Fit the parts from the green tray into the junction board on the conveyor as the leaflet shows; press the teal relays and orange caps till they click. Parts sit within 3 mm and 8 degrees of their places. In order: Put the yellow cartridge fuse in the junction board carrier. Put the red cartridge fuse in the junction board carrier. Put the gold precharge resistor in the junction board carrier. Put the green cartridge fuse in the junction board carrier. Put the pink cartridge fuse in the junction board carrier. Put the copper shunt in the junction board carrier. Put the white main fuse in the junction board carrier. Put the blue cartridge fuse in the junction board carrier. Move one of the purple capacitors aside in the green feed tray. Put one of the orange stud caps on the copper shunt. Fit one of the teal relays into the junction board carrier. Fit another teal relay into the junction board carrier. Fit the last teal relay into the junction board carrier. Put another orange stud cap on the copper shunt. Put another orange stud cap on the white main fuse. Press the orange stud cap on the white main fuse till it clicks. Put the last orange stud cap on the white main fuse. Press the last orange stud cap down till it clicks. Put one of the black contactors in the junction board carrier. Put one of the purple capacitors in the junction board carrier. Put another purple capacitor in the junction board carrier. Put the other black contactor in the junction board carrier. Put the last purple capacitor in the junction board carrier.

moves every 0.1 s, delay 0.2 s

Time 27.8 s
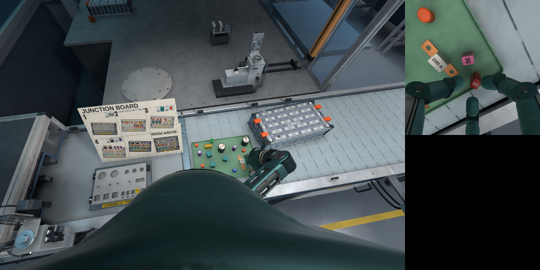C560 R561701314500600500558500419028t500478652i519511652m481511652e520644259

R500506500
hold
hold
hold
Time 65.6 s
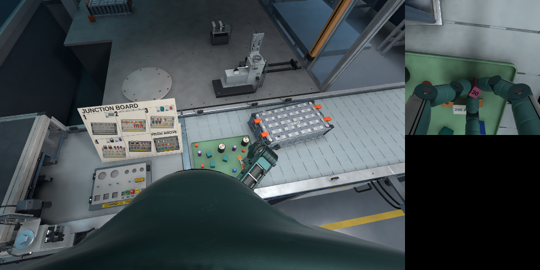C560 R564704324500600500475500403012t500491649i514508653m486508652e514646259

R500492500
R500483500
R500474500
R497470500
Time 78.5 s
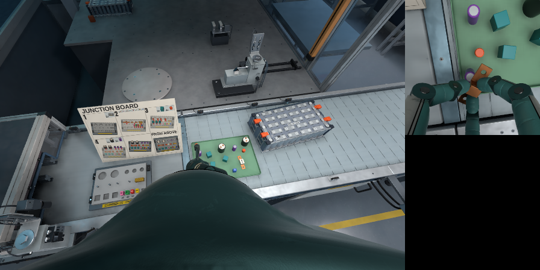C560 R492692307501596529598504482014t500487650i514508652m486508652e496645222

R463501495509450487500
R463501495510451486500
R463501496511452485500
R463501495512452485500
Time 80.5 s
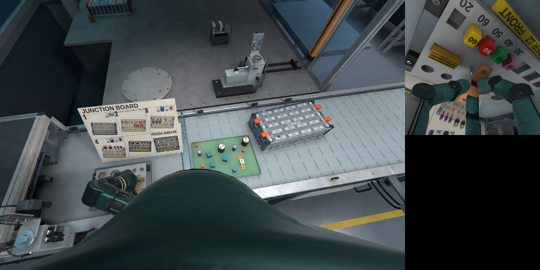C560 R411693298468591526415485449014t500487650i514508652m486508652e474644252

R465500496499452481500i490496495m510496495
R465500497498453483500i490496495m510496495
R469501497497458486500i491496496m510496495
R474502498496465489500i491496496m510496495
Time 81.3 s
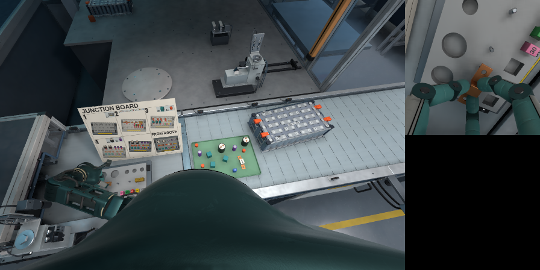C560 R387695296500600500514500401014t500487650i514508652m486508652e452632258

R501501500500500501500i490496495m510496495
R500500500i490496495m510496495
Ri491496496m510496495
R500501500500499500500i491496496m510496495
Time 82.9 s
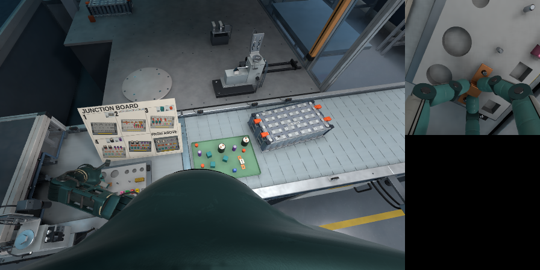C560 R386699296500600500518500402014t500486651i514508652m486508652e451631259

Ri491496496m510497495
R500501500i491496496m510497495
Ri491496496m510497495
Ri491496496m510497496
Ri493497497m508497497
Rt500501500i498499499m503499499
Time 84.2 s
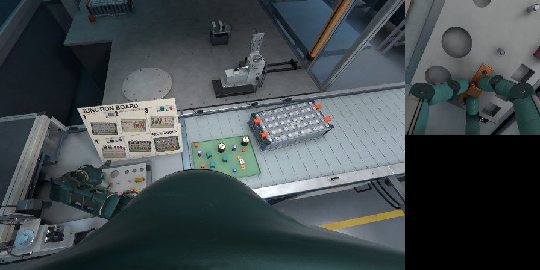C560 R386699295500600500518500402020t500483651i516510652m484509652e451632259

R513485506500505500500t500495501i503502501m497502501
R525489512500508499500
R537494517499511499500
R544497520499513500500
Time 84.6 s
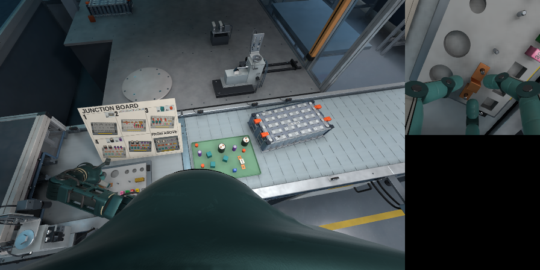C560 R390694297500600500514500401035t500475652i523513652m477513652e456634259

R551500521500515500500
R555501522500516499500
R558502522500517499500
R559502521500517499500
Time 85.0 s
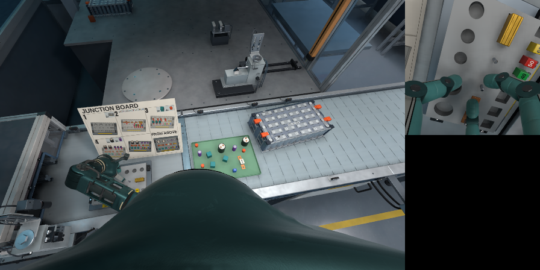C560 R410693306500600499493499400035t500475652i523513653m477513653e469641259

R560501520500517499500
R560501518500516499500
R561501517500516499500
R561500516500517499500
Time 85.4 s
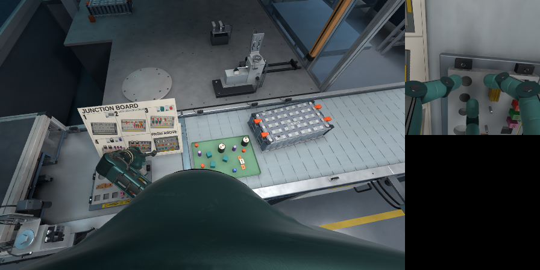C560 R435694315500600499468499405035t500474652i523513653m477513653e483645258

R561500515500517499500
R561500514500516499500
R561499512500516499500
R562499510501516499500
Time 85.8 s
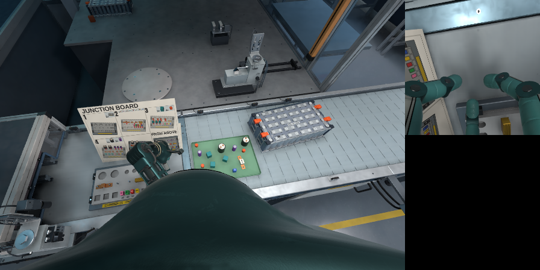C560 R462694321500600498445498416035t500474652i523513653m477513653e492647255

R563499509501516498500
R562499508500516498500
R562498507500516499500
R562498506500516499500
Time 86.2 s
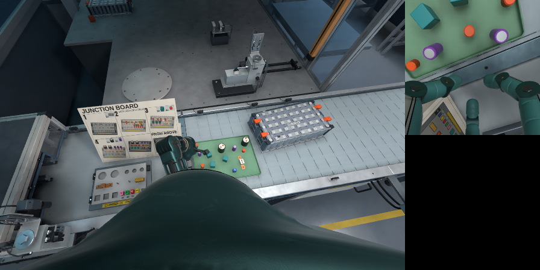C560 R490693325500600498427499432035t500474652i523513653m477513653e497648253

R562499505500515499500
R561499503501514498500
R557499501501513498500
R552498500501512499500
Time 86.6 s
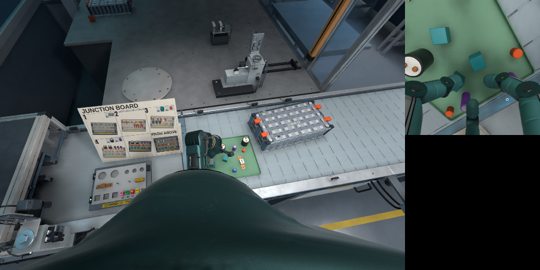C560 R520693327499600498412499453035t500474652i523513653m477513653e501647255

R546498500501510499500
R541499500500509499500
R534499500500507499500
R528500500500506499500
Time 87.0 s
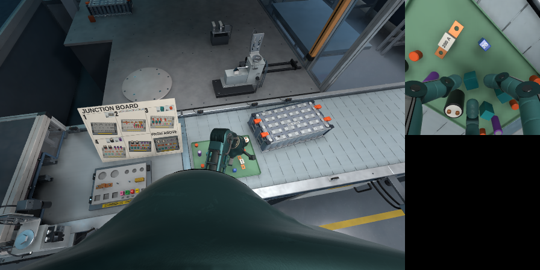C560 R540692327499600499405499468035t500474652i523513653m477513653e505647260

R521501500501504499500
R515501499501503499500
R507501499
R502500500
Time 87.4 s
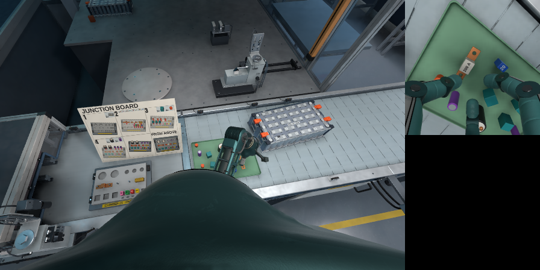C560 R549692326500600500403500474035t500474652i523513653m477513653e508646262

hold
hold
R500511500
R500521500
R500526500
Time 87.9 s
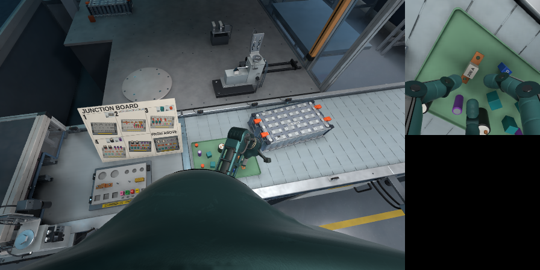C560 R551693326500600500403500475035t500474652i523513653m477513653e508646262

R499526500
R499522500
R499515500
R500507500
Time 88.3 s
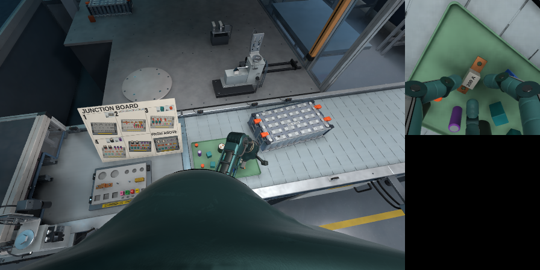C560 R551705326500600500403500475035t500474652i523513653m477513653e507646261

R500502499
hold
hold
Rt500502500i497498500m503498500
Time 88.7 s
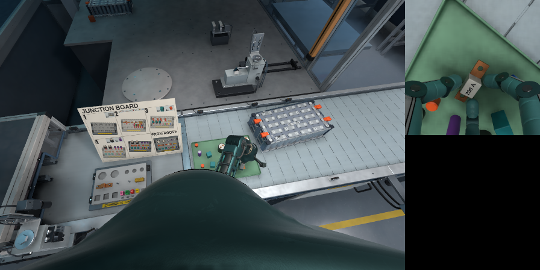C560 R551707326500600500403500475035t500474652i523513653m477513653e507646261

Rt500504500i495497500m505497500
Rt500504500
Rt500504501i495497500m505497500
Rt500502500i499499499m505497499
Rt500499500m505497500
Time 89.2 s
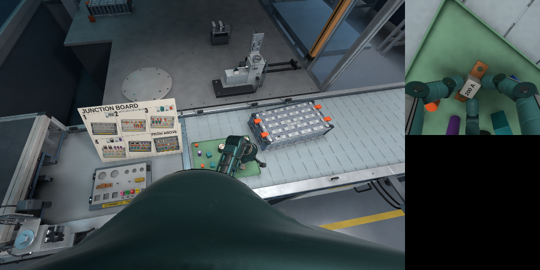C560 R551707326500600500403500475027t500478652i519511653m482511653e507646261

Rt500504498i495497498m504498498
Rt500508497i490494496m507496496
R500499500i492495497m506497496
R501491500
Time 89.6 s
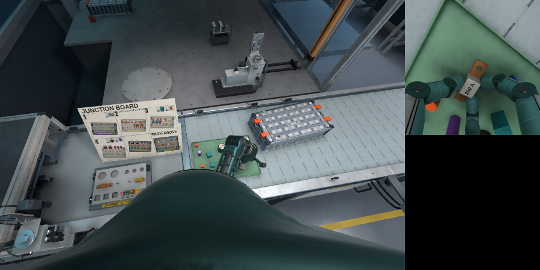C560 R551707326500600500403500475024t500478653i518510652m484509653e507646261

R500482500t500504498i496497498m502499499
R500473500t500505498i495496498m503498499
R497467500500499500500i495496498
R484470501500496500500i495496498
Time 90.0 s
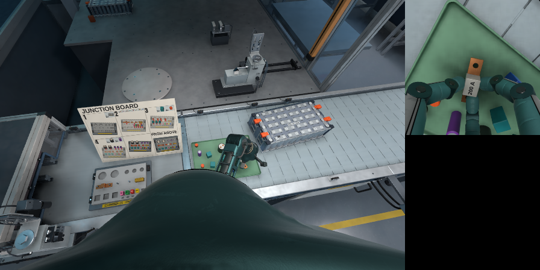C560 R551702326500600500403500475019t500480652i516509652m487507651e507646261

R467478501499492500500t500506498i494495497m503498498
R451488500499487500500t500507497i493495496m504497497
R441495499499484500500t500508497i492494496m505496497
R436499497499483501500i492494496m505497498
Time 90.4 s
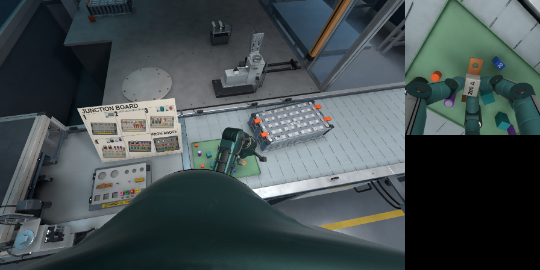C560 R541690327501600500406501467019t500480652i516509652m487507651e504647258

R436501496499483501500i493494496m504497498
R436502495500482501500i493494496m504497498
R436502494500481501500i493494496m504497498
R436502492499481502500i493494497m504497498
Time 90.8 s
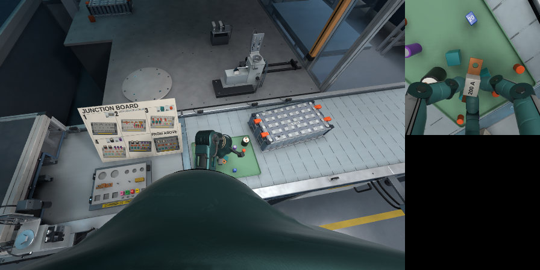C560 R514690325502600499417501444018t500481652i516509652m488507651e499648251

R436502491499481502500i493494497m504497498
R436501490500481501500i493494497m504497498
R436501488500481501500i493493496m504496498
R436501486500480502500i493493496m504496498
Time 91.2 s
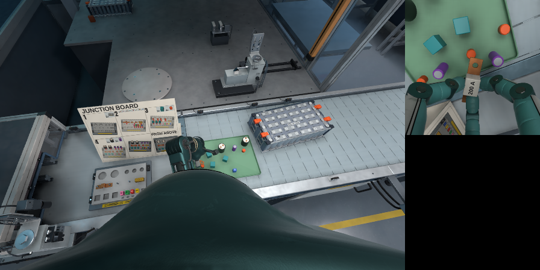C560 R486690322501600499436500423018t500481652i516509652m488507651e497648249

R437500485500480502500i493493496m504496498
R437499484500480501500i493493496m504496498
R437500483499480501500i493493496m504496498
R437499482499481501500i493493496m504496498
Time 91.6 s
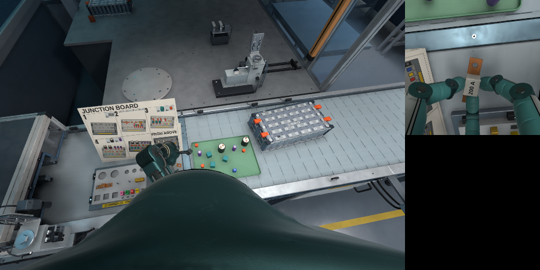C560 R455690315502600500465500406018t500481652i516509652m488507651e492648251

R440499481500481501500i493493496m504496498
R444499480500482502500i493493496m504496498
R449500481500484502500i493493496m504496498
R455501483500486501500i493493496m504496498
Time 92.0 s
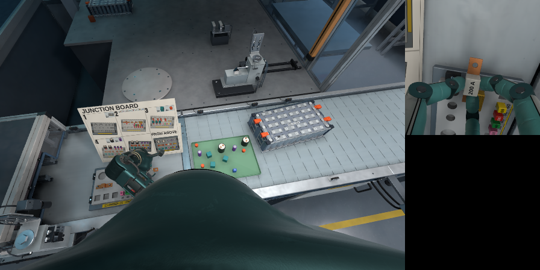C560 R433690307502600500490500401018t500481652i516509652m488507651e483646254

R462502485500488501500i493492496m504496498
R469504487500490501500i493492496m504496497
R476507490500492501500i493492496m504496497
R485510494500495501500t500507497i495493497m502497498
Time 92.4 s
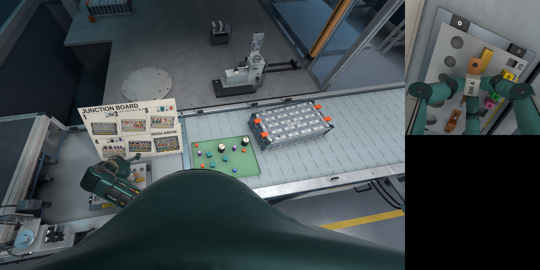C560 R414691300501600500510500400018t500481652i516509652m488507651e474643255

R494511497i494493496m503497498
R498507498500499501500t500506497i496494497m500498499
Ri496494497m500498499
R501500500i496494497m500498499
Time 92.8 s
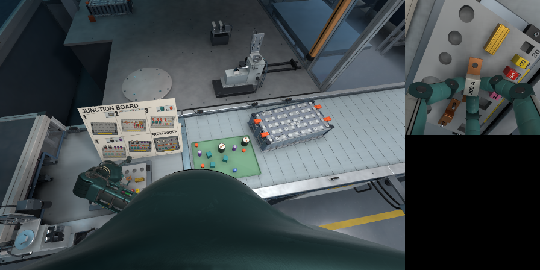C560 R409695298500600500516500401018t500481652i516509652m488507651e472643255

Ri495494498m501498500
Rt500505498i495494497m501498499
Ri495494497m501498499
Ri495493497m501498499
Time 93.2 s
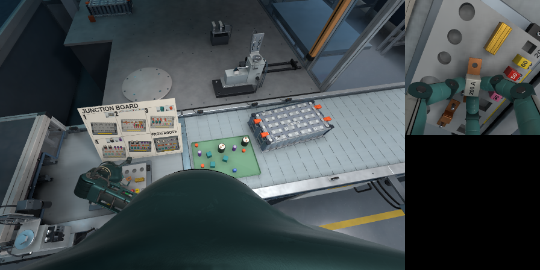C560 R408695298500600500516500401018t500481652i517510653m487507651e472643255

Ri495494497m501498500
Ri495494497m501498500
Ri495494497m501498499
Ri495494497m501498499
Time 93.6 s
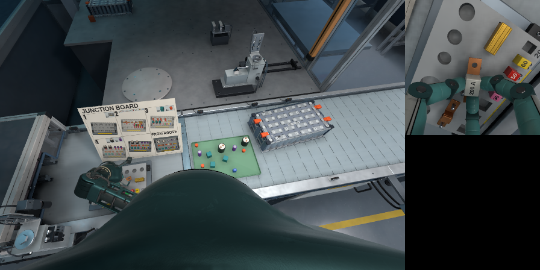C560 R408695298500600500516500401018t500481652i517510652m487507651e472643255

Ri495493497m501498499
R500499500499504499500i495493497m501498499
R499499500499510498500i495493497m501498499
R497500501499515497500i495493497m501498499
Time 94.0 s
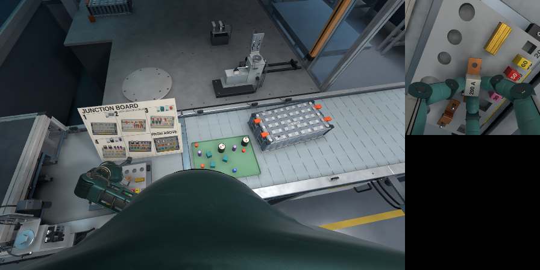C560 R409695298500600500516500401018t500481652i516510652m487507651e472643255

R496500501499517497500i495493497m500499500
R497499501499517497500i494493497m500499500
R498499501499517497500i494493496m501499499
R498499501499513498500i494493496m501498499
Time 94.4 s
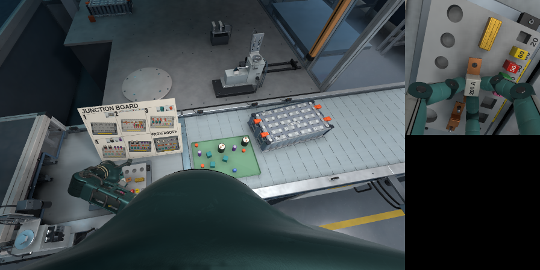C560 R408695298504600498493498400018t500481652i516510652m487507651e465640257

Ri494493496m501498499
Ri495494497m501498500
Ri495494497m501498500
Ri495494497m501498499
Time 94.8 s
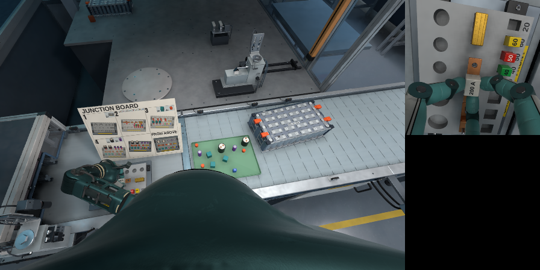C560 R407695298505600496479498402018t500481652i516509652m487507651e462638259

R500501500i494493497m501498499
R500502500i494493497m501499499
R501502500500499500500i494493497m500499499
R501502500i494493496m501499499
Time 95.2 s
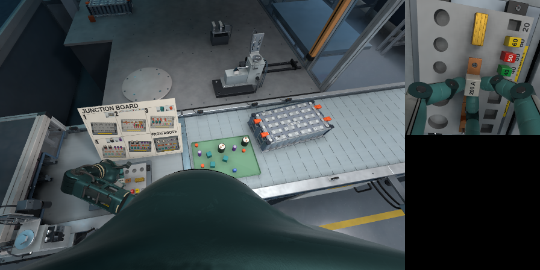C560 R407695298505600496479498402018t500481652i516509652m487507651e461638259

R500502500i494493496
Ri494493497m501499500
R499501499i494494497m501499500
R500502500i494494497m501498500
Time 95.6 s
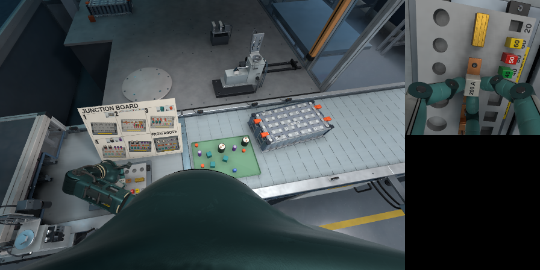C560 R407696298505600496480498402018t500481652i516509652m487507651e462638259

R500504500i494493496m501498499
R500506500i494493496m501498499
R500506500i494493496m501499499
R501505500i494493497m500499500
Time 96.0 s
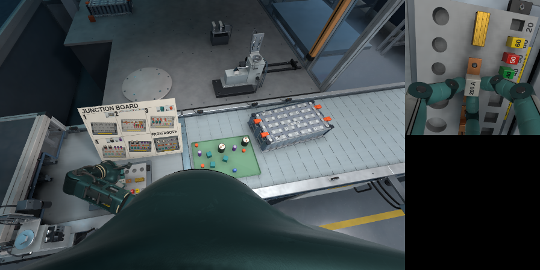C560 R407698298505600496480498402018t500481652i516509652m488507651e462638259

R501506500i493493496m500499500
Rt501506498i493492496m501498500
Rt501507497i492491495m501498500
Rt501507497i492491495m501498500
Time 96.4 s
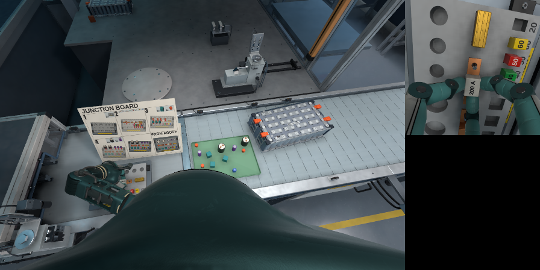C560 R407699298505600496480498402017t500481652i516509652m489506649e461638259

Ri492491495m501499500
R500502500t501507497i492491495m500499500
R500500500t501507497i492491495m500499500
R500498500t501507497i492491495m500499500
R500494500t501507497i492491495m500499500
R500491500t501506498i493492496m499499501
R500490500t501506497i493492495m500499500
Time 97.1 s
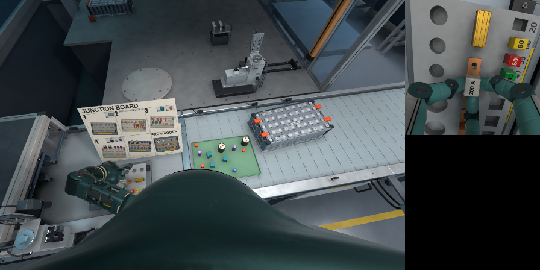C560 R407698298505600496480497402017t500481652i516509652m488507650e462638258

R501492500t501507497i493492495m501498499
Ri493492496m501498499
Rt501507497i493492495m501498499
Ri493492496m501498500
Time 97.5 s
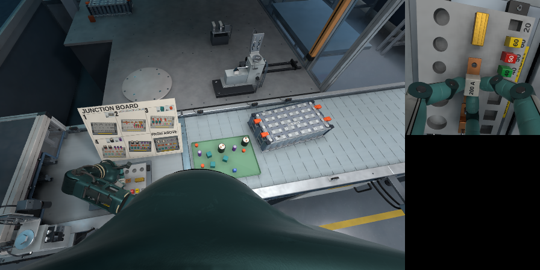C560 R407695298505600496480498402018t500481652i516509652m488507650e462638259

Rt501507497i493491495m501498499
R499500502500500499500i493491496m501498500
R498500507501500498500i493491495m501498499
R498500511502500498500i493491496m501498500
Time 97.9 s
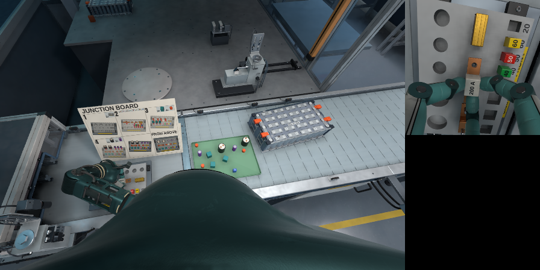C560 R407695298506600496480498402018t500481652i516509652m488507650e461638259

R497502514502500498500t501507497i493491496m501498499
R496504513501500498500t501507497i493491496m501498499
R497506511501500497500t501507497i493491495m501498499
R498507507502500498500t501507497i493491495m501498499
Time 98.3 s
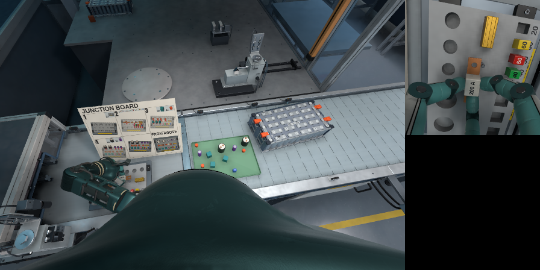C560 R406696303509600499480500402018t500481652i516509652m488507651e458635262

R500507503t501507497i493491495m501498499
R500506500i493492496m501498500
R500505500i493492496m501498500
R500503500i493492496m501498499
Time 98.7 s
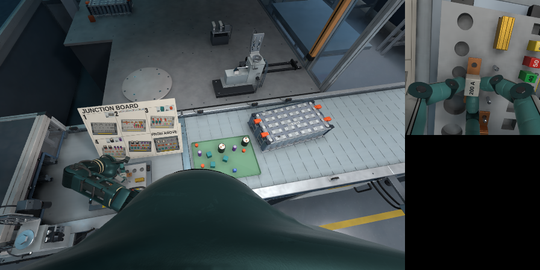C560 R406699306511599500480502402018t500481652i516509652m488507650e456633263

Rt501507497i493491496m501498499
Rt501507497i493491495m501498499
Rt501507497i493491496m501498500
Rt501507497i493491496m500498500
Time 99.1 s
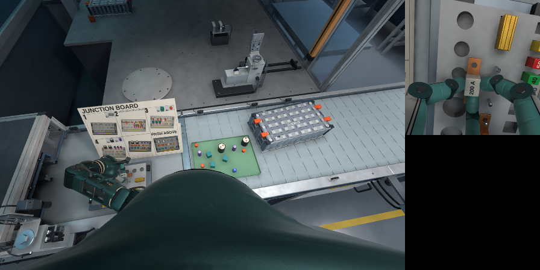C560 R405700306511599500480502402017t500481652i516509652m488507650e455633263

Rt500504499i496496498m500499500
Rt500501500i499500500
R500500500500499500500t500499500i501500500m499501500
Rt500498500i501501500m498501500
R501500500500498501500t500498499i502501499m497501500
R501499500499497501500t500497499i502501499m497502500
